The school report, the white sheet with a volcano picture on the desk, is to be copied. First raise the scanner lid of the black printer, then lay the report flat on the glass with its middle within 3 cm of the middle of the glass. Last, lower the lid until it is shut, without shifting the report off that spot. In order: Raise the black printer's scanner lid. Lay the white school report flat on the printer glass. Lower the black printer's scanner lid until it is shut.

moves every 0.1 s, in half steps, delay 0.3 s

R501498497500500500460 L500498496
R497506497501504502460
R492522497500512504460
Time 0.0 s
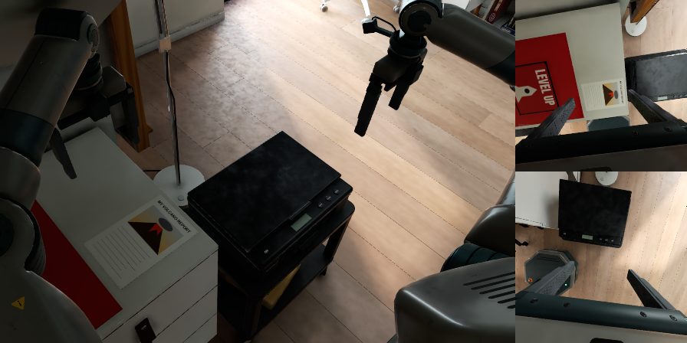C550 R582665428500600500571500570128e657621395 L436662386500600500571500570128e436607302

R483542496499522509500e505534502
R476562495501530513500e511548500
R472576495501538517460e514554496
R470584495501542517462e518548492
R468588496501544519500e518546492
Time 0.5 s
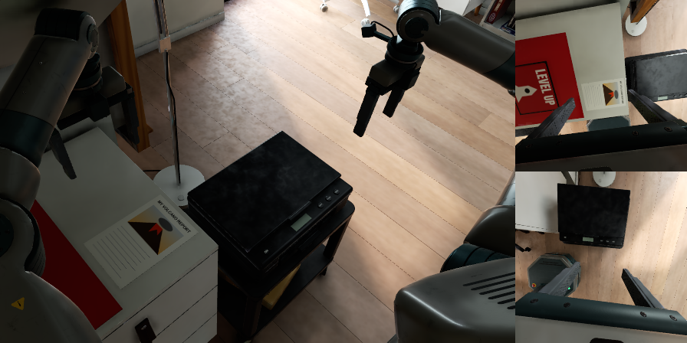C550 R580669428497600500577502564089e657623395 L436662386500600500571500570128e436607302

R466590497501546519500
R466590497501546519500
R467588499501546519500
R468590496501544519500
R469590498502544521500
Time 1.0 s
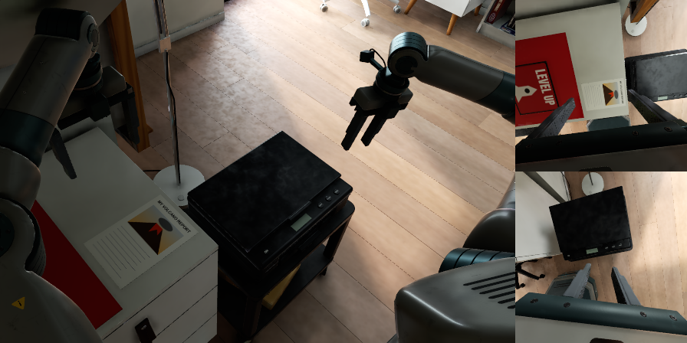C550 R573688428485599503592512538050e661633394 L436662386500600500571500570128e436607302

R469590498502544521500
R467588499502546521500
R467588499500546520500
R469588498500544520500
R470588500501544519500
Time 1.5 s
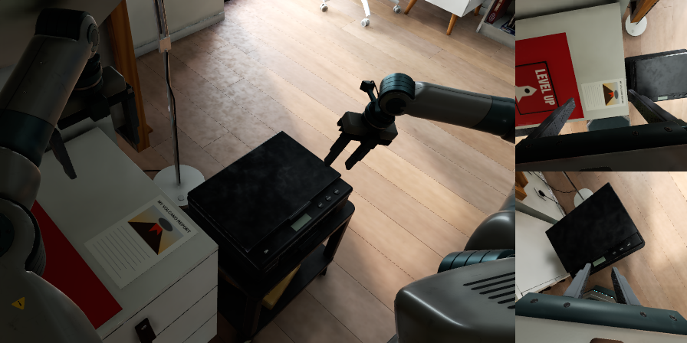C550 R567707428474596510597525507050e664638391 L436662386500600500571500570128e436607302

R470588500501544519500
R470590500501546519500e470508526 Le505502507
R470590500501546519500
R468592501502548521500
R465600500503550523500
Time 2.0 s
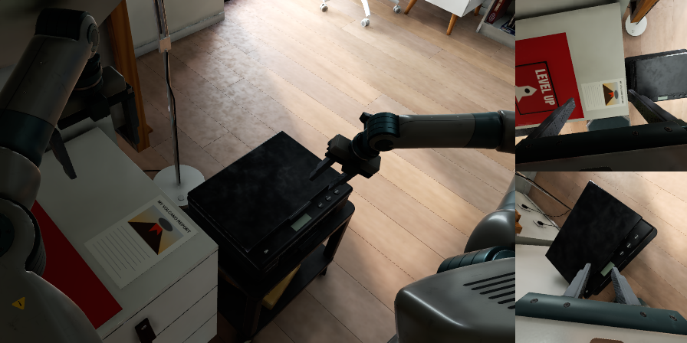C550 R560726428467592520589537475050e662639393 L436662386500600500571500570128e436607302

R466594497502546521500
R471582497501540519500
R478566499500534515500e454540526
R484548498500526511500e469542515
R491528499500516506500e482530508
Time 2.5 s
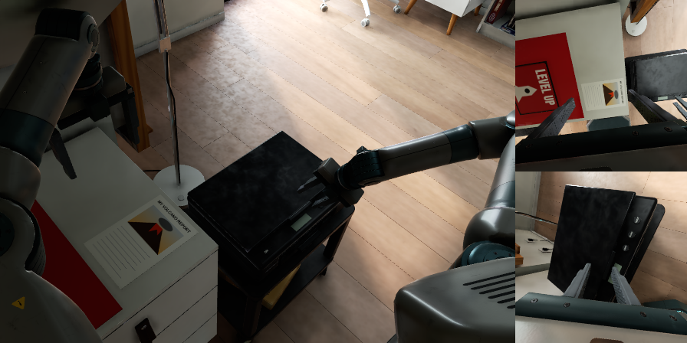C550 R554745429464587532571548449050e653643399 L436662386500600500571500570128e436607302

R495512498502508504500
hold
hold
hold
hold
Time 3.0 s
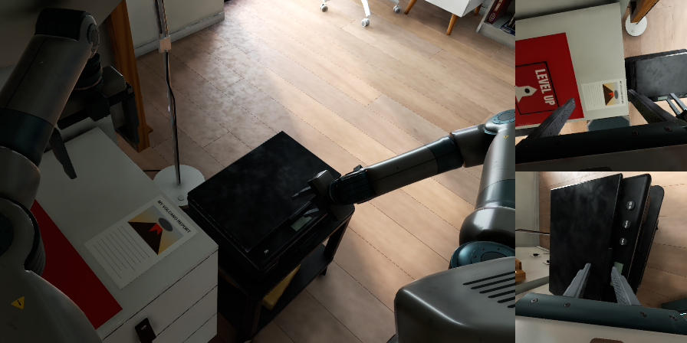C550 R551754429463585538560553439050e647649403 L436662386500600500571500570128e436607302

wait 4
R501496497
hold
hold
hold
R499512503
R499526507
R495534509
R492530508e485522506
R490518508
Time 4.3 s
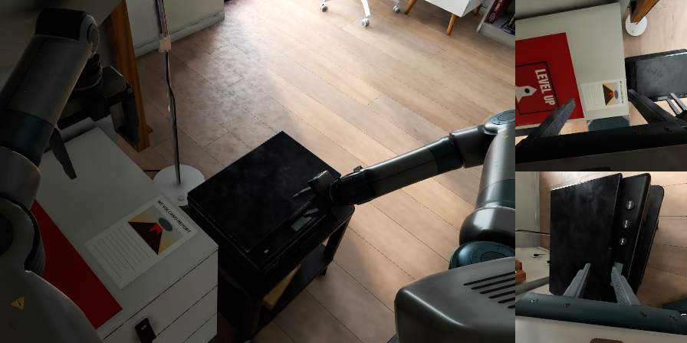C550 R551755429463585538560553439050e647649403 L436662386500600500571500570128e436607302

R489508511501500502500
R487502514
R485502515
R487496510
R490486506
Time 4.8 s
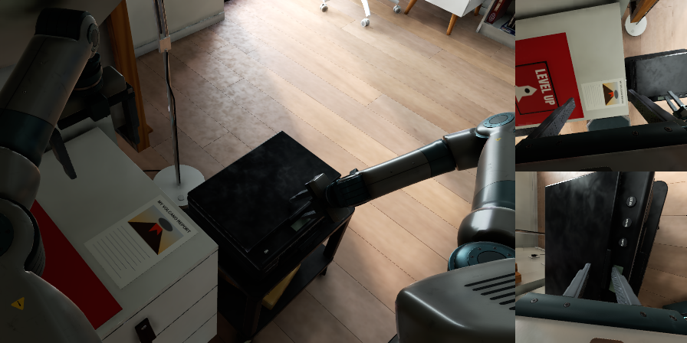C550 R550759430463585537560552439050e644652404 L437661386500600500572500570128e436607302

R492466506507500506500
R492440506510500509500 L501500497
R489406509515500515500 L499520498503500501500
R484380513519500520500 L496546502506500504500
R475362523523500523500 L493578505508500508500
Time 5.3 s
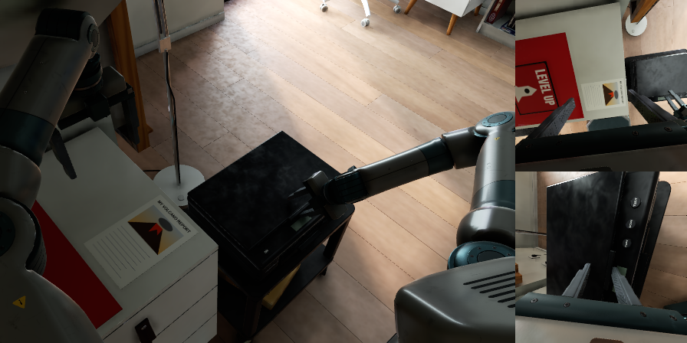C550 R549758432463585538559553439052e644652404 L436662386500600500571500570128e436607302

R466354532523500523500 L492598508510500509500
R457354542519500518500 L490610508510500509500
R451360549514500512500 L489614509510500509500e477556492
R443366556e485474515 L490616508510500509500e481558497
R437376561 L491614510511500511500e485556495
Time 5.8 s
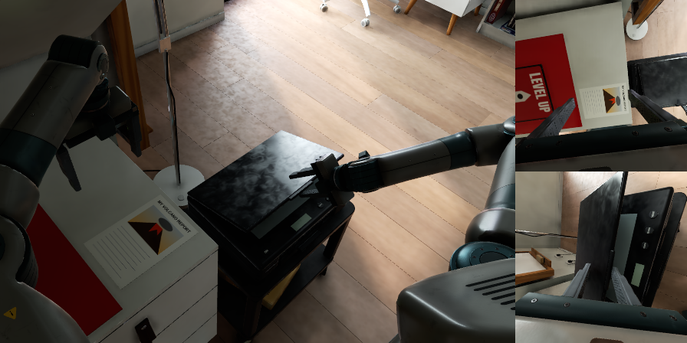C550 R546734435454575547552566446051e653647399 L435675388496600504571500570128e433612300

R431384568 L493614509511500511500e488558497
R424392573 L493610509511500511500e491558499
R419402580 L492594508509500507500e494552500
R415412586 L493574505509500505500
R415428586 L496544502
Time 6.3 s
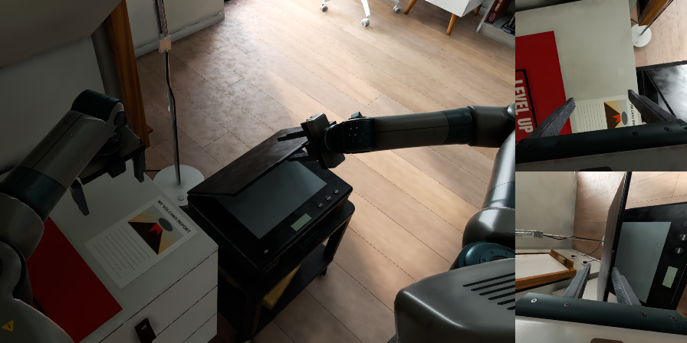C550 R534709447451572550550570449051e650642401 L433699390489599511571500570128e428624299

R418442582
R430456571
R446470553
R466482532
hold
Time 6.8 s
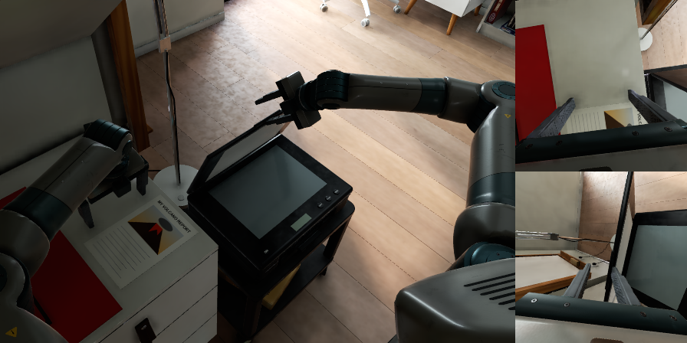C550 R519694462451572550550570449050e634637410 L433712391486598515571500570128e427632298

hold
hold
hold
hold
hold
L498498496
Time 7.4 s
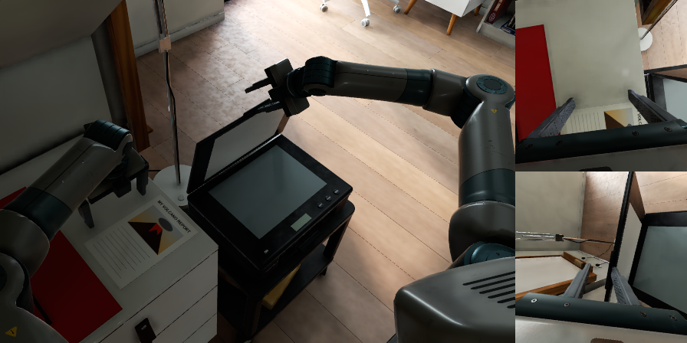C550 R512690470451571550550570449050e627637413 L433712391486598515571500570128e427632298

hold
L500496496
hold
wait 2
R513498484502500504500 L501510497
R526500465505500507500e539500484 L503520497
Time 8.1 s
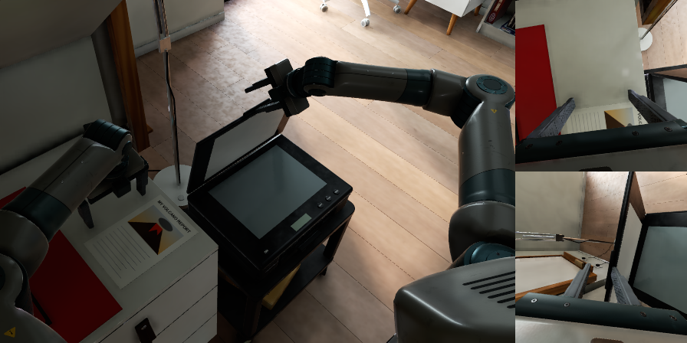C550 R512690470451571550550570449050e627637413 L433711391486598515571500570128e426632298

R536506437511500511500 L505530496
R533512413514500513500 L507528495501502502500
R515522392518500516500 L511520489
R497530384519500518500 L515510483
R488526399518498516500 L517506480
R486518421513498514500 L520506476497500499500
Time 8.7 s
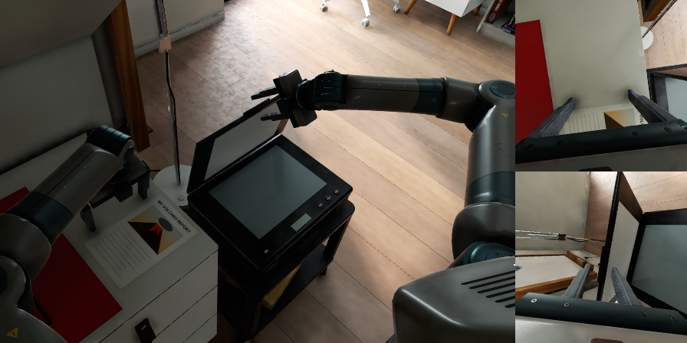C550 R516692462448566554546575453050e635638409 L433716391486598515571500570128e426634298

R490512439511498511500 L520506476
R490514446508500510500e492534501 L521506478
R489514448508500510500e493552499 L517506480e497498499
R489514448508500510500e495570493 L517506480
R491514447510500509500e500580489 L517506478
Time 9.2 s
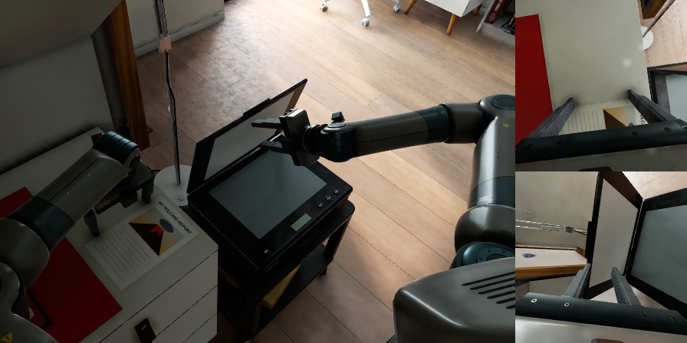C550 R516697444441554560538584461050e639644407 L435716389484597516571500570128e425634296

R492514445510500509500e496584486 L520506476
R491512443510500509500e494582485 L521506474
R489514437511500511500e490590480 L521506474
R488520425514500513500e485602474 L526506469
R484526411515500515500e479618465 L529506466
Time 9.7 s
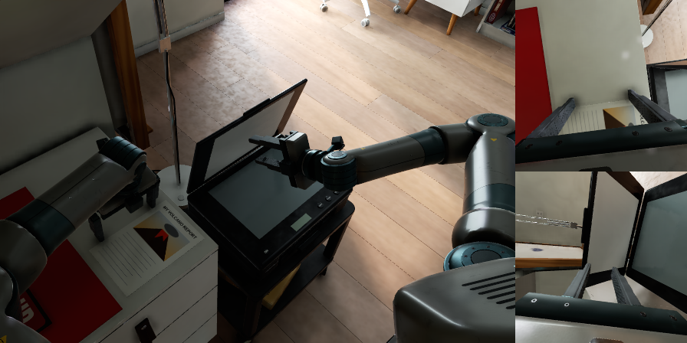C550 R513700432438546563532589468050e638658406 L439716385485598516571500570128e424632295

R483530397519500518500e471630458 L534506462
R482530384519500520500e467644442 L535506459
R480532374522500521500e469664415 L534506462
R481532371523502523500e478678381 L532506463
R480534370523502523500e486680348 L525504472
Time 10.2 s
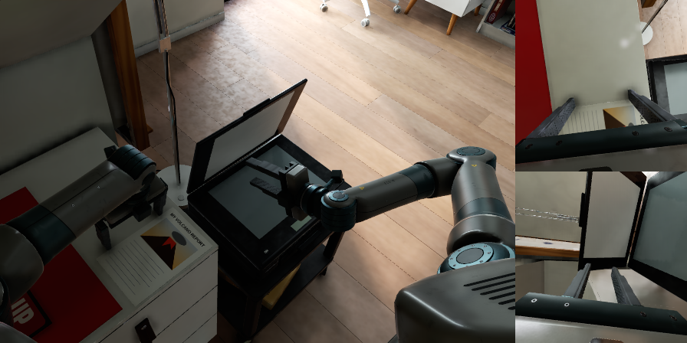C550 R511705416434534567524594476050e635679400 L444716380485598515571500570128e422631293

R478534370522502521500e495670322 L520502476
R470530372520500517500e486650317 L515494483
R459526376518500516500e466622336 L505482491
R441518381514500512500e438596368 L499460492497502499500
R424512387510500509500e414578393 L498440486497500497500
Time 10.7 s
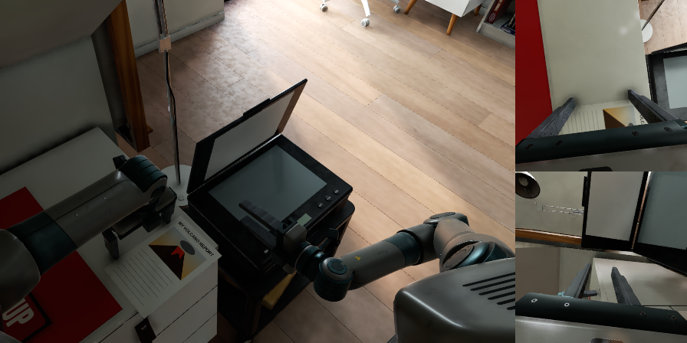C550 R506712390430513570508599491050e631714376 L450716374485598516571500570128e421630291

R412504394e396566407 L501422471493500494500
R407502398e388556415 L501408461492500492500
R408498411e391544427 L503402455492500492500
R413498422e399532436 L503402455492500492500
R425498440e416522451 L505414461493500494500
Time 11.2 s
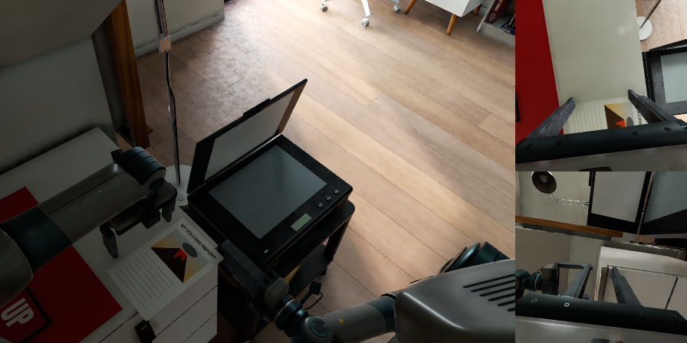C550 R494717366430500572500600500050e618736347 L450708371486598513571500570128e420625289

R440498456e432514463 L505430470493500494500
R462500472 L503454481
R481498486 L502476488
hold
hold
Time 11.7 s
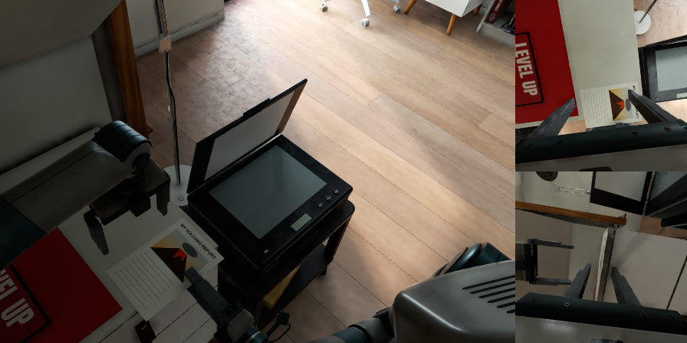C550 R478717351430500572500600500050e599743333 L451691364491599509572500570128e418614282

hold
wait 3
R502500499 L503500501
hold
hold
L502498499
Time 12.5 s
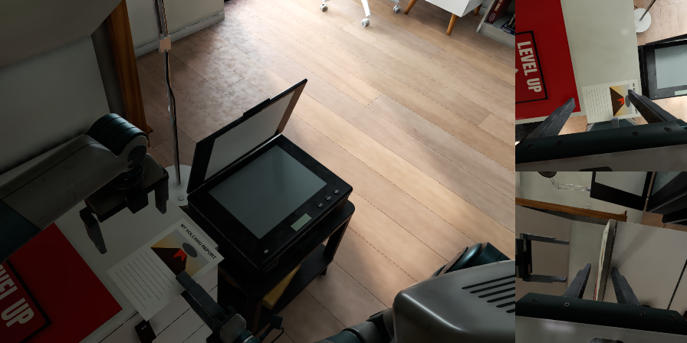C550 R475717349430500571500600500050e596743332 L451687362492599508571500570128e418613281

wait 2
R502498499500500500460
R502498499500500500460
R502498499500500500462
hold
R503494503
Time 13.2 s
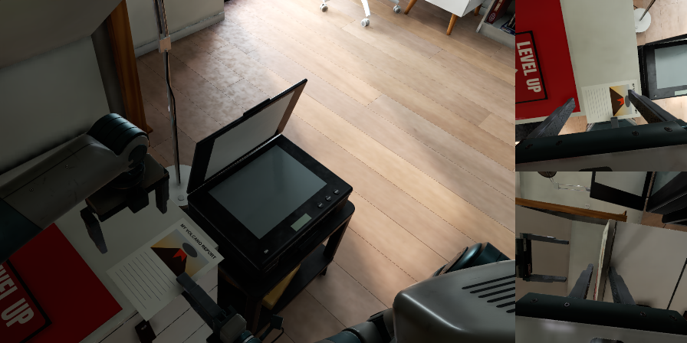C550 R475717349430500571500600500023e596743332 L451687362492599508572500570128e418613282

R510482509
R522468521 L502498499
R538460543e526488541
R555462568e547480565
R567474593e571468585
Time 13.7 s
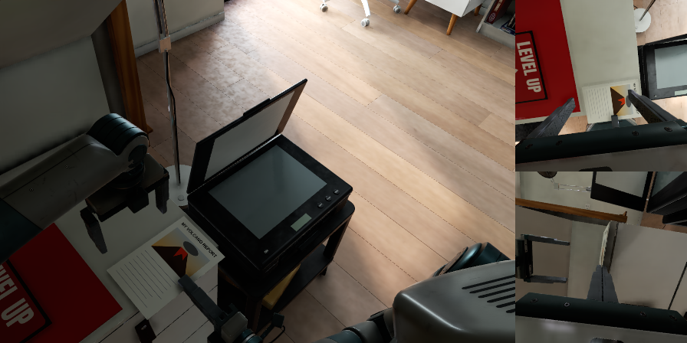C550 R476715350430500571500600500000e597743332 L451687362492599508572500570128e418613282

R576486609e590456596
R579494616e603444600
R581496620e606434598
R581498620e610430582
R581498620e613438548
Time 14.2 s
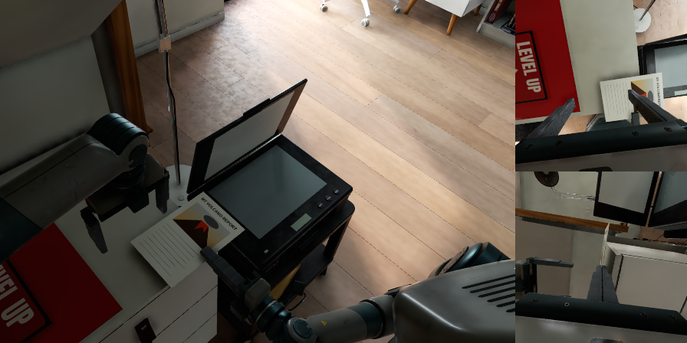C550 R488710366430500571500600500000e607738345 L451687362492599508572500570128e418613282

R581502620e613446511
R578512619497502497500e607456487
R577530615493502494500e594462476
R573548612489502489500e580470473
R570564609487502486500e565476473
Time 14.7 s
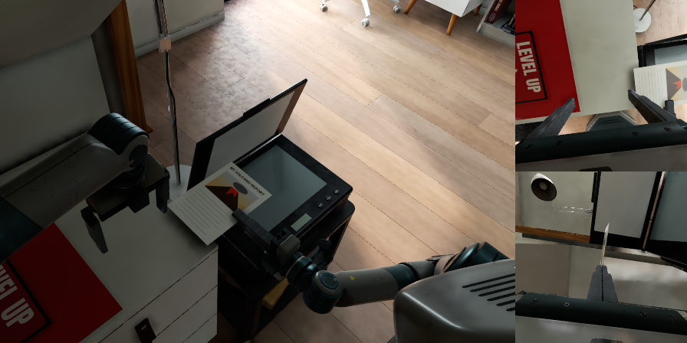C550 R504710392429500571500600500000e631725360 L451687362492599508572500570128e418613282

R569574608484502483500e551478476
R566578605481502482500e539482484
R568580604481502482500e530482494
R565580603481500482500e522480506
R567580602481500482500e520472522
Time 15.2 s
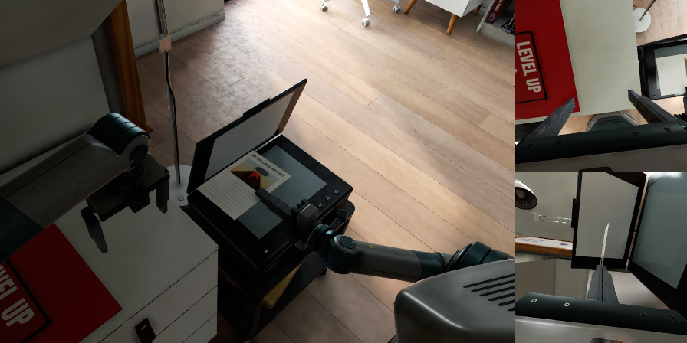C550 R517721414430511571508599492000e648718355 L451687362492599508572500570128e418613282

R563576599481500482500
R559574588485502485500
R542570565488502488500
R527564539
R511552517
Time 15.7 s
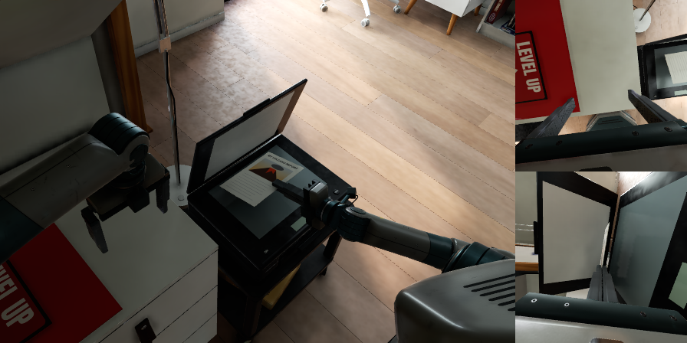C550 R531738436433530568521595479000e654712357 L451687362492599508572500570128e418613282

R504538505
R502522499
R501508497499500498500
R501500497
hold
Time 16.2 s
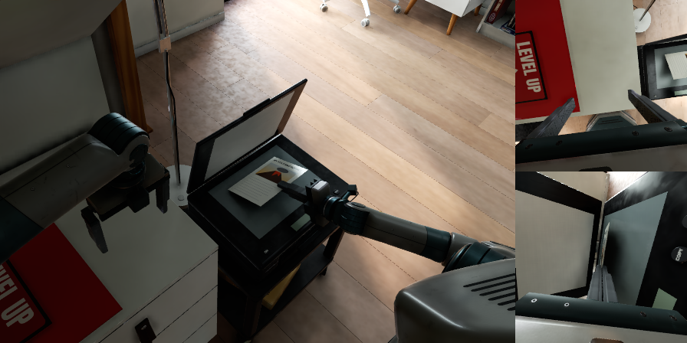C550 R536752445435537566526593474000e654711360 L451687362492599508572500570128e418613282

hold
hold
hold
R498498496
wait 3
R501506497499500498530
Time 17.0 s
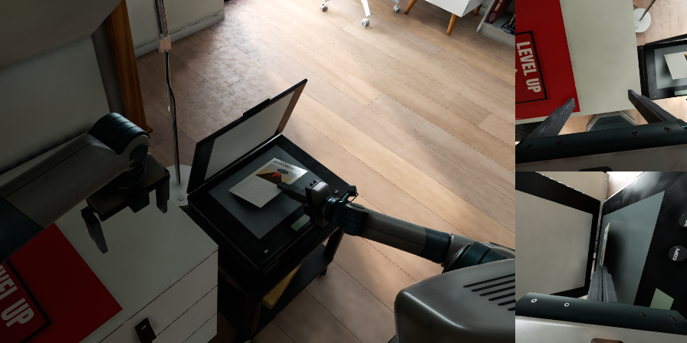C550 R536752445435537566526593473000e653711360 L451687362492599508572500570128e418613282

R502514495500500500500
R502522495
R503522492e496508491
R511520489e502504488
R518514481e511500485
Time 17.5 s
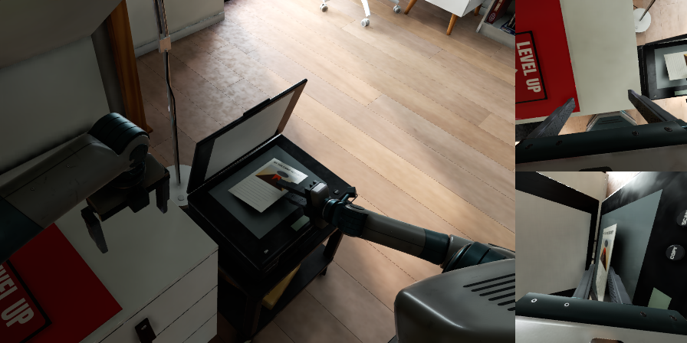C550 R536754445435537566526593473030e653712359 L451687362492599507572500570128e418613282

R525508472e518500475
R528500469e524498470
R532494467e528494469
R530486468e530490472
R522460475499500498500
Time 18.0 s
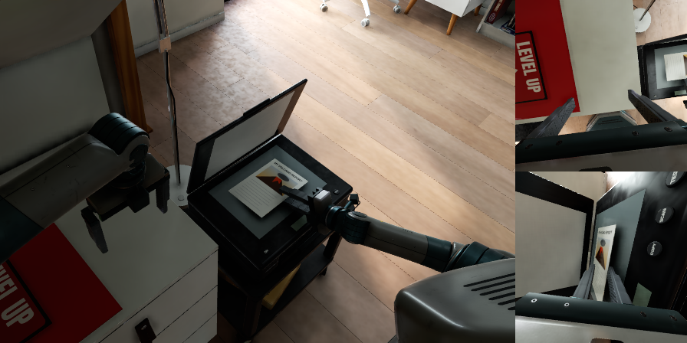C550 R539758442435537566526593473030e654713356 L451687362492599507572500570128e418613282

R510430487
R489402509495500493500
R470390528490500491500
R457384542486500487500e486388647
R454384545485500485500e472382646
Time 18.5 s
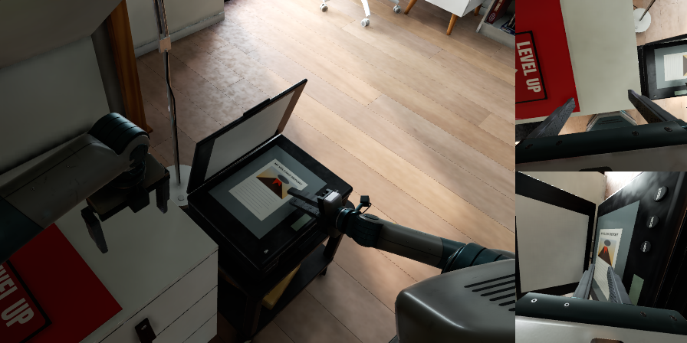C550 R544751437435538566527592473030e661709353 L451687362492599508571500570128e418613282

R454382545485500485500
R456382545485498485500
R458384544485500485500e445434590
R458384544485498485500e434462575
R455386543486500487500
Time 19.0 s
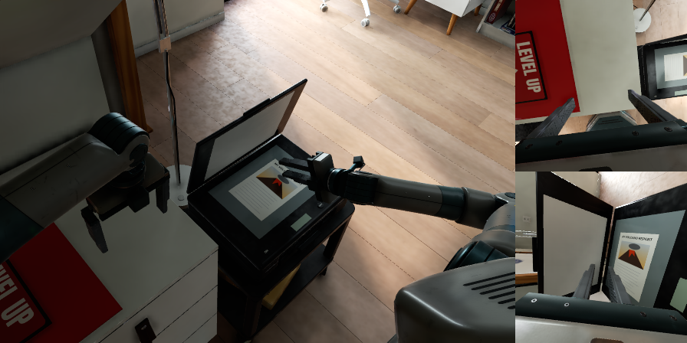C550 R535727446440550562535586464030e658688379 L451687362492599507572500570128e418613282

R453386544486498487500
R453386544486500487500
R452384546486500487500
R444392552486500488500
R433406563490498491500
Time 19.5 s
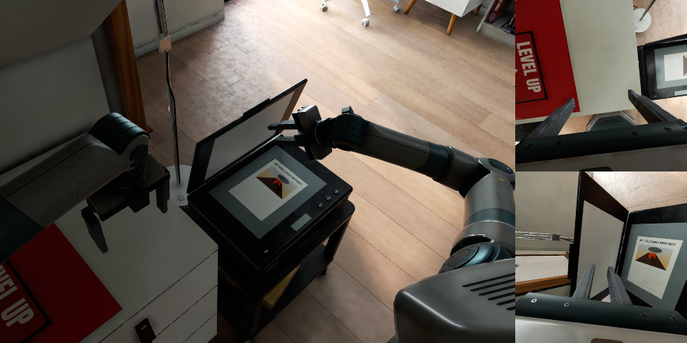C550 R526704456446563556544578455030e645679395 L451687362492599508572500570128e418613282

R429440569
R429476569
R444510554e425504517
R462530538
R481528521502502499500
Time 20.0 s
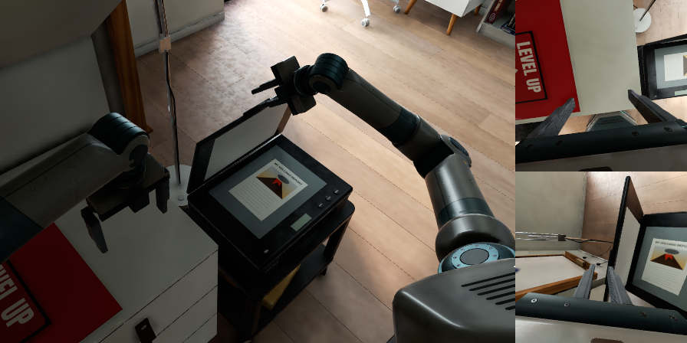C550 R513686469450571550550570449030e620675407 L451687362492599507571500570128e418613281

R492518508
hold
hold
hold
R499498498
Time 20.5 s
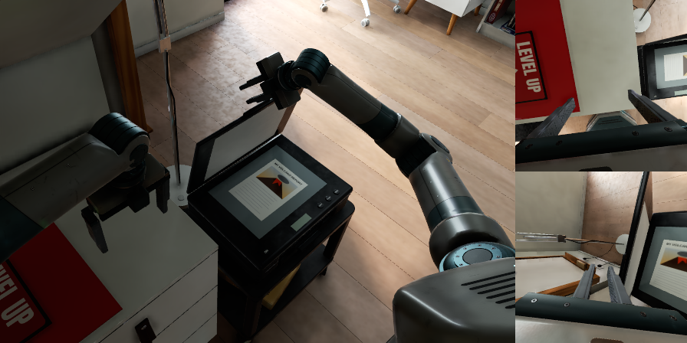C550 R507690475451571550550570449030e610677409 L451687362492599507572500570128e418613281

R504502494
R516510480501500502500
R534520462
R554528443
R570538425
R580552416
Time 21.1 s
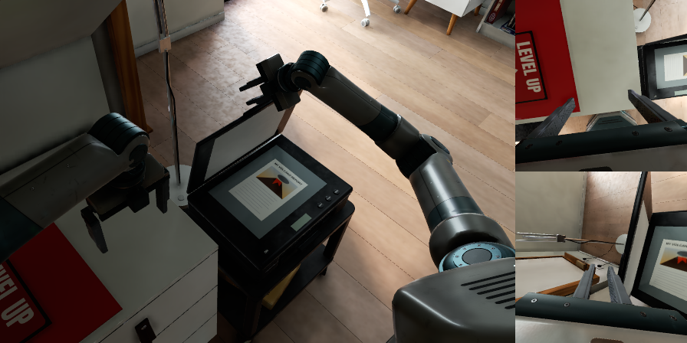C550 R507691474451571550550570449030e611677409 L451687362492599507572500570128e418613281

R583564413e618490457
R581572414e617482453
R579580415500500500500
R572586420503498503500
R569592426504498505500
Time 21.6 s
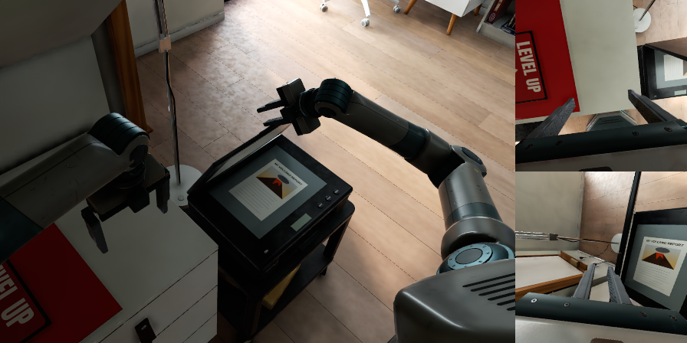C550 R521699460450570551549571450030e632679402 L451687362492599508572500570128e418613281

R563598432507498506500
R557606439508500508500
R549612447509500507500e552526443
R542612454508500508500e540546440
R534608462508500508500e528562438
